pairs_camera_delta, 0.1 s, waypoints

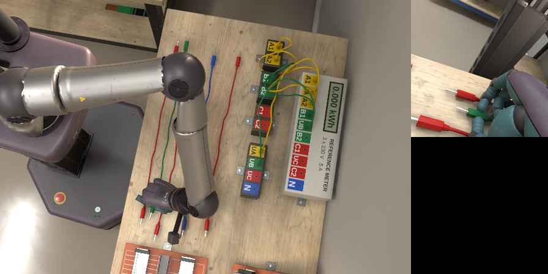R -145 192 1429, -15 34 93, -90 -43 1, 1, tips 18 34 106, 19 57 108, 6 43 74, -10 40 66, -21 39 59. Base. Camera 1435, -2 -20 -98

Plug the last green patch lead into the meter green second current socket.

position x=+0 y=+0 z=-2 rotation rx=+0.4 ry=+0.2 rz=-0.5 grip=-1 thumb thumb_x=+4 thumb_y=+27 thumb_z=-19 index index_x=+6 index_y=-24 index_z=-20 middle middle_x=+0 middle_y=+0 middle_z=-4 ring ring_x=+0 ring_y=+0 ring_z=-4 little little_x=+1 little_y=+0 little_z=-3 | base forward=+0 left=+0 turn_left=+0.0
